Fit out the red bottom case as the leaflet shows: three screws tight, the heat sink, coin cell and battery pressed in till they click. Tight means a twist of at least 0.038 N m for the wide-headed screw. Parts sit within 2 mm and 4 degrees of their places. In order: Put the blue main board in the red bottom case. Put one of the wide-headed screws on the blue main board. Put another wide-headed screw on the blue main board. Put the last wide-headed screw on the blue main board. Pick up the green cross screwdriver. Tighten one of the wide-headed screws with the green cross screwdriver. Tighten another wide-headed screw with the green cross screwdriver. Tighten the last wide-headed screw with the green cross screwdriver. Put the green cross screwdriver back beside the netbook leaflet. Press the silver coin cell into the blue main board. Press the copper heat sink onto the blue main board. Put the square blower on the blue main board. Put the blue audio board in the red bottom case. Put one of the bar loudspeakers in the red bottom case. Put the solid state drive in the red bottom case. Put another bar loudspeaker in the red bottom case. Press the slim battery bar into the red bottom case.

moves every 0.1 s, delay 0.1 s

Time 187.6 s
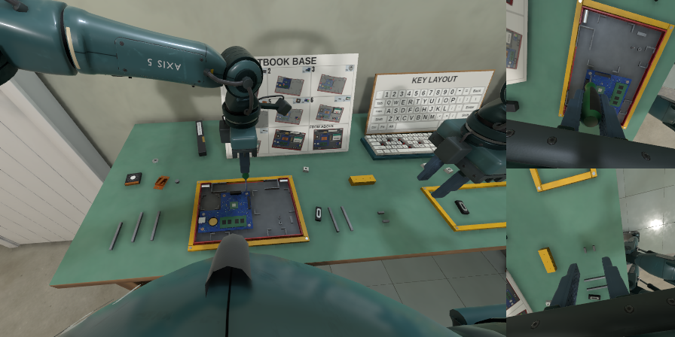C548 R592585311500600500507500400034e633538249 L494589331500600500519500402023e428513303 E495548

L501500499500440500500
L501500500500440500500e509485495
L501500500500440500500
L502499500500440500500
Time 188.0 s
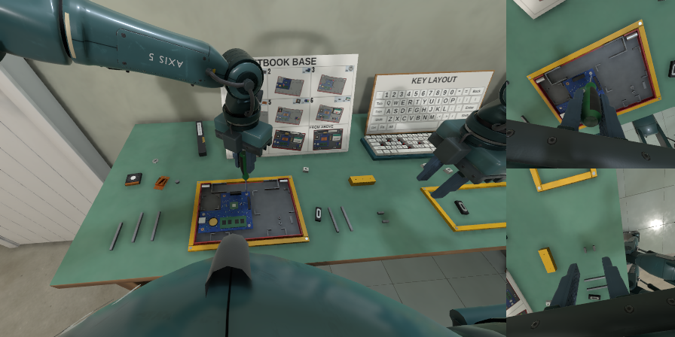C548 R592585311500600500507500400034e633538249 L494589330500600500589500454023e431507301 E495548

L501499500500440500500
L501500501500440500500e513485493
L501500501499440500500
L501500501499440500500
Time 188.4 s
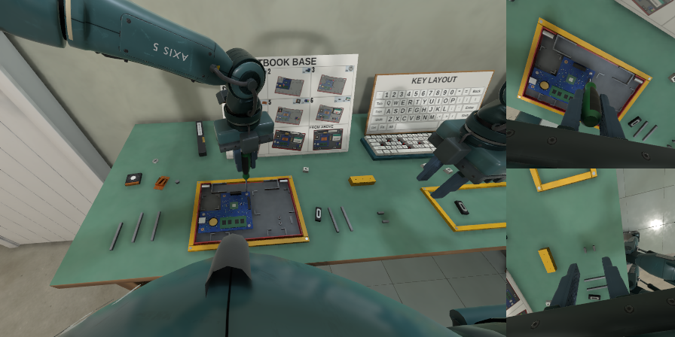C548 R592585311500600500507500400034e633538249 L495589330500600500591500541023e436501299 E495548

L500500501500440500500
L500500501500444500500
L500499500500465500500
hold
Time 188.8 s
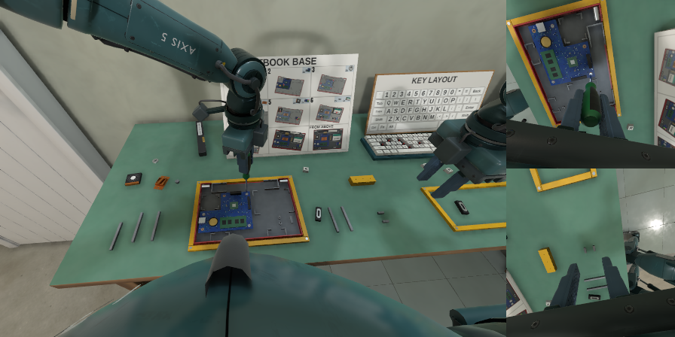C548 R592585311500600500507500400034e633538249 L495589331500600500527500596023e442495296 E495548

L500500500
L500500500500500500500
hold
hold
L500503500
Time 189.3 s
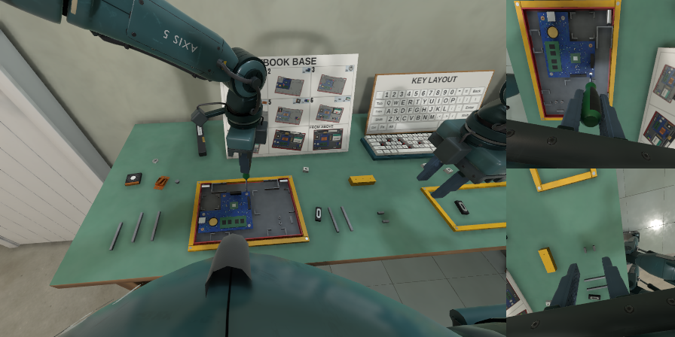C548 R592585311500600500507500400034e633538249 L495589331500600500516500599023e443494295 E495548

L501505500500504500500
L501504500500525500500
L500502500500547500500
L499502499500558500500e486512507
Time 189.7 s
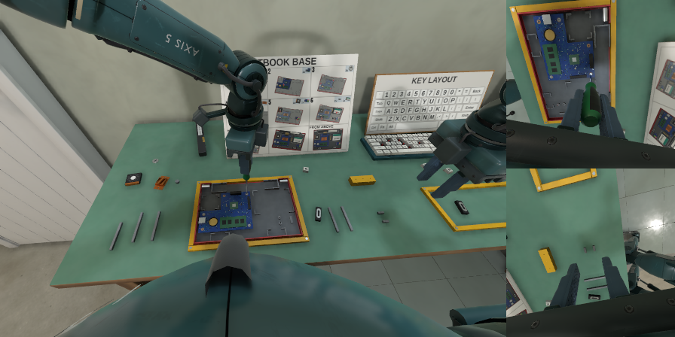C548 R592585311500600500507500400034e633538249 L495590331500600500531500595023e442496296 E495548

L499502499500560500500
L499502499500561500500
L499502499500561500500
L498502499500560500500
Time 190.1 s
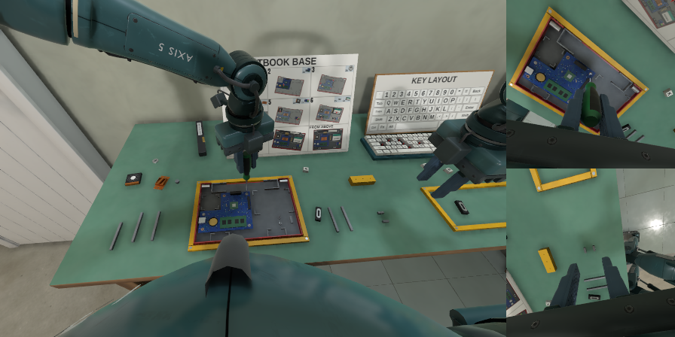C548 R592585311500600500507500400034e633538249 L495590331500600500593500537023e437501299 E495548

L498502500500560500500
L498502500499561500500
L499502500499561500500e492514505
L499502500500561500500
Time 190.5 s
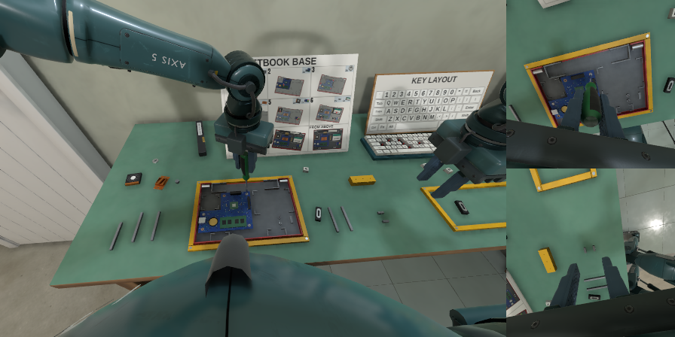C548 R592585311500600500507500400034e633538249 L494590331500600501587500451023e431508302 E495548

L499502500500561500500
L499502500499561500500
L499502501499560500500e495512503
L499502501500560500500
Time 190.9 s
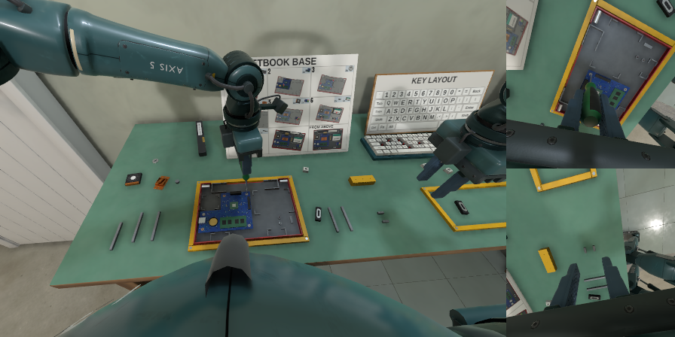C548 R592585311500600500507500400034e633538249 L494590331500600500516500401023e428513304 E495548

L500502500500561500500
L500502500500561501500
L500502501500561501500
L500502501499561500500e498508502
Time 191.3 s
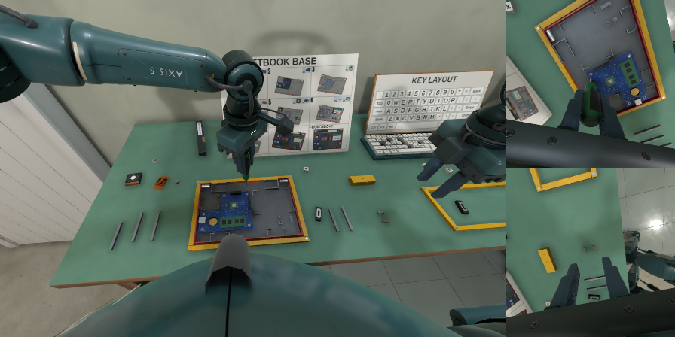C548 R592585311500600500507500400034e633538249 L494590331500600501433501426023e427518305 E495548

L500502501499561500500
L500502500500560500500
L500501499500556500500
L500499500500536500500
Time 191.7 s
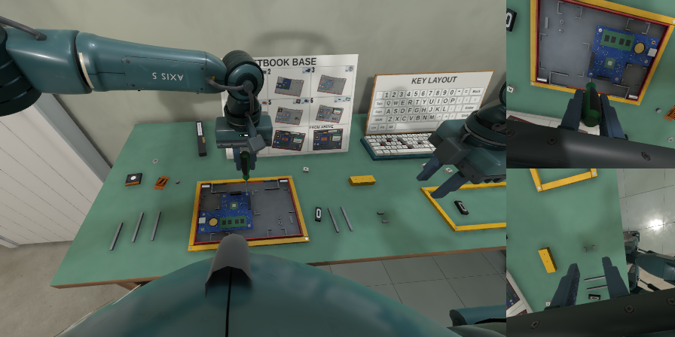C548 R592585311500600500507500400034e633538249 L494590332500600500400500506023e426522305 E495548

L500497500500509501500
L500497500500477501500
L500498500500453500500e501491498
L499500500500442499500
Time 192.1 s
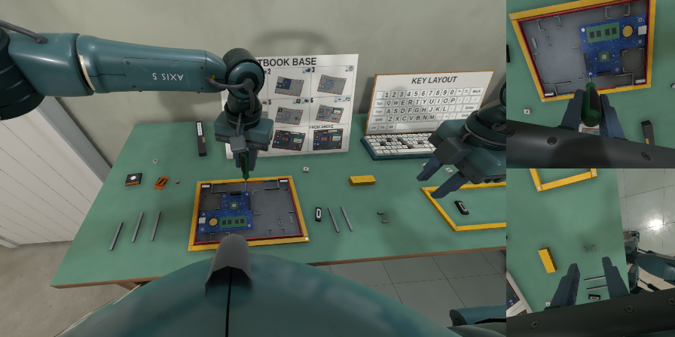C548 R592585311500600500507500400034e633538249 L494589331500600500403500523023e426522306 E495548

L499500499500440500500
L499500499500440500500e502491498
L500499499500440500500
L499499499500440499500e502488497
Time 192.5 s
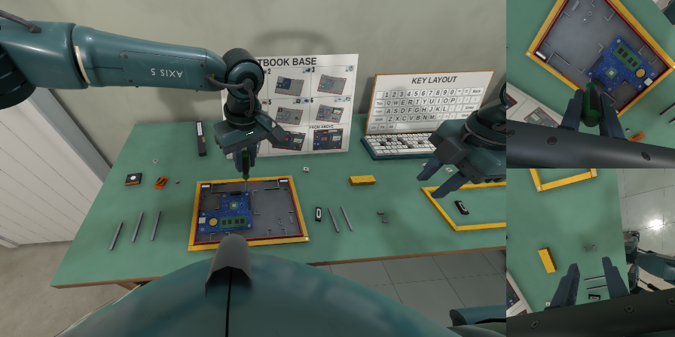C548 R592585311500600500507500400034e633538249 L494589331500600500420500439023e427518305 E495548

L499500499500440499500
L500500499500440500500
L501500499500440500500e506488497
L501499499500440500500
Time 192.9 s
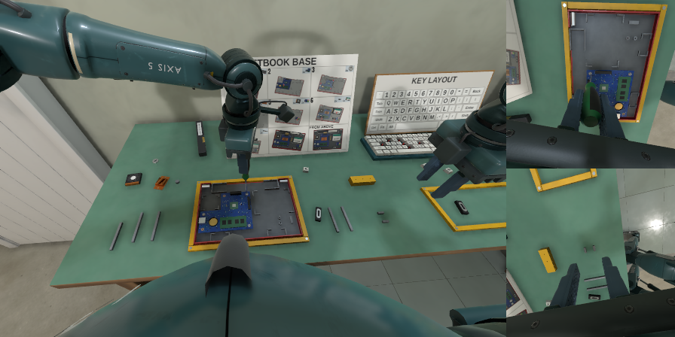C548 R592585311500600500507500400034e633538249 L494589331500600500498500400023e428514304 E495548

L500500499500440500500
L500500500500440500500e508487496
L501500500500440499500
L502500499500440500500
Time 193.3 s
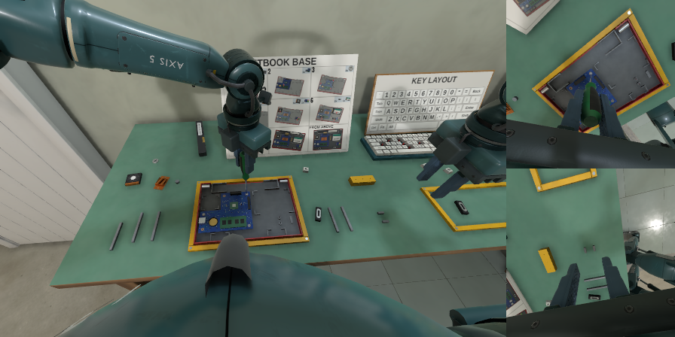C548 R592585311500600500507500400034e633538249 L494589330500600500577500436023e431508302 E495548

L501500499500440500500e512485494
L501499501500440500500
L501499501500441500500
L501500501500440500500
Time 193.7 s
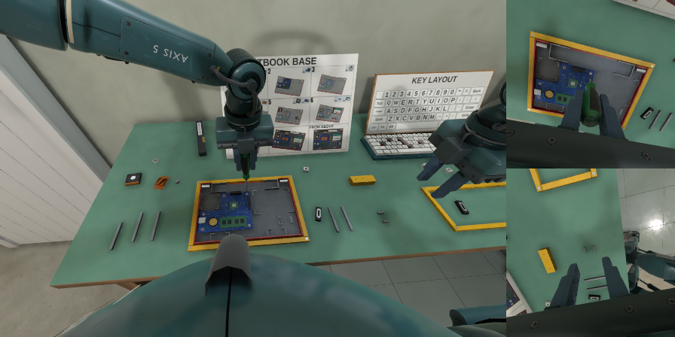C548 R592585311500600500507500400034e633538249 L495589330500600500598500520023e435502299 E495548

L501500501500440500500
L500500501500440500500e516484491
L500500501500444500500
L500500501500465500500
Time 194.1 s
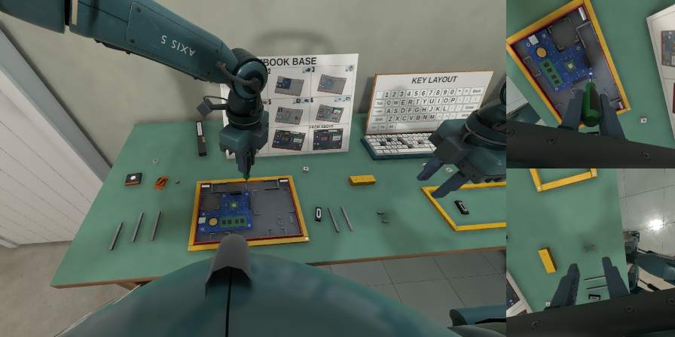C549 R592585311500600500507500400034e633538249 L495589331500600500545500589023e441496296 E495548

L500500500
hold
L500500500500500500500
hold
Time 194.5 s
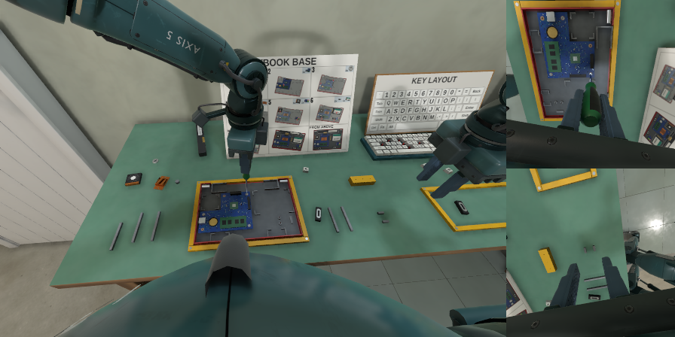C548 R592585311500600500507500400034e633538249 L495589331500600500516500599023e444494295 E495548

hold
L500502500500500499500
L500504499500504499500
L499503499500525500500
L500502499500547500500
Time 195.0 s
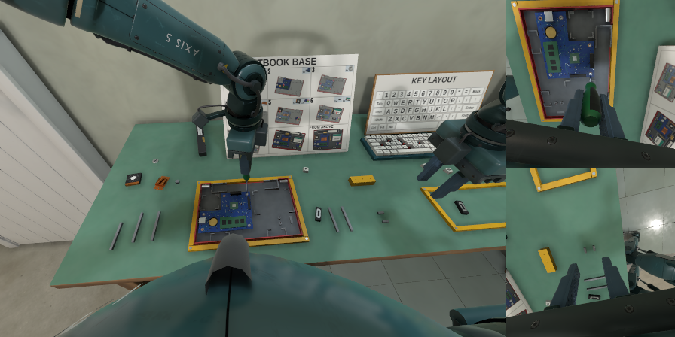C548 R592585311500600500507500400034e633538249 L495590331500600500522500597023e444495295 E495548

L499502499500558500500
L499502499500560500500
L499501499500560500500
L499501499500560500500
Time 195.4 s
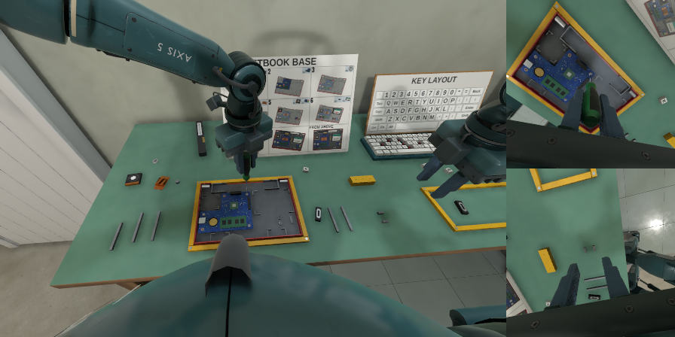C548 R592585311500600500507500400034e633538249 L495590331500600500588500548023e437500299 E495548

L499501499500560500500
L499501500500560500500e491513505
L499501500500560500500
L499501500500560500500
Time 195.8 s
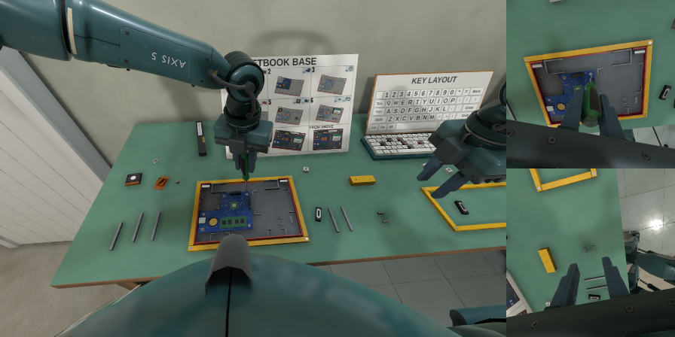C548 R592585311500600500507500400034e633538249 L494590331500600500592500461023e432506301 E495548

L499501500500560500500
L499501500500556500500
L500501500500535500500
L500501500500513500500
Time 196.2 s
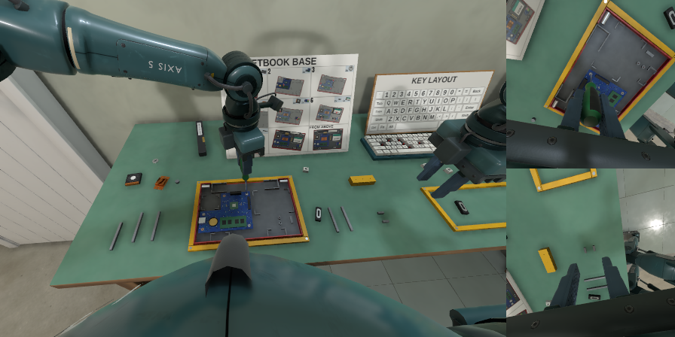C548 R592585311500600500507500400034e633538249 L494590331500600501534500406023e429512303 E495548

hold
hold
L500502500500524500500e500503501
L500502501500549500500
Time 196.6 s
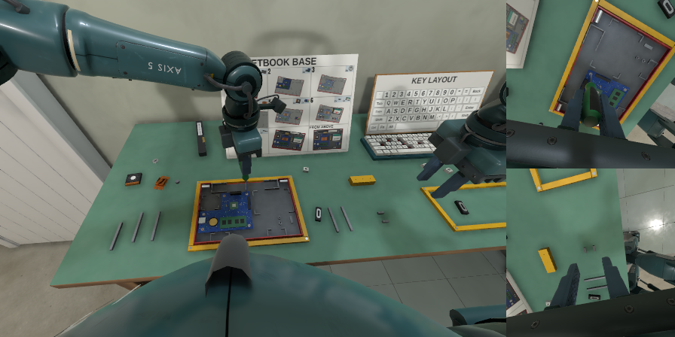C548 R592585311500600500507500400034e633538249 L494590331501600501525500403023e428513303 E495548

L500502501500559500500
L500502501500556500500
L500502500500536500500
L500502500
